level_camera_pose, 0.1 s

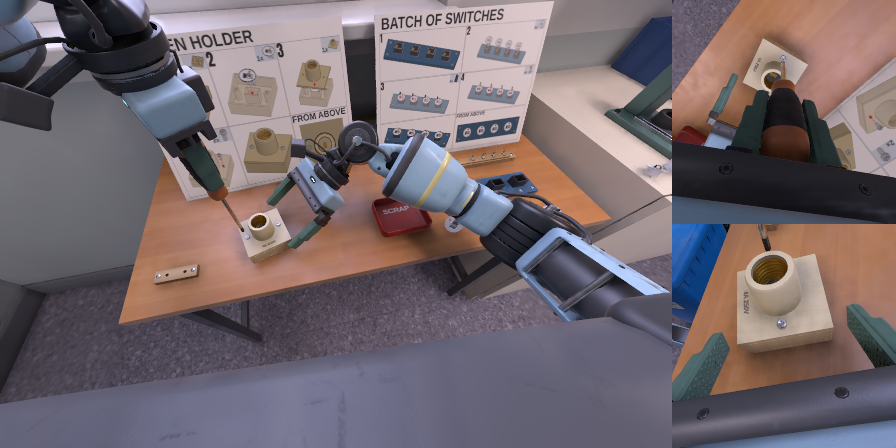R -106 388 259, -71 57 -40, -49 0 87, 108. L -175 222 224, 1 100 0, -70 1 71, 29. Camera 425, 0 84 54, 100 0 0
R473597315429557460451500587108 L456555306501600500430501571029

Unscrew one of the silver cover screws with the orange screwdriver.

R472599314429557460451500587108 L456558306501600500430501572000
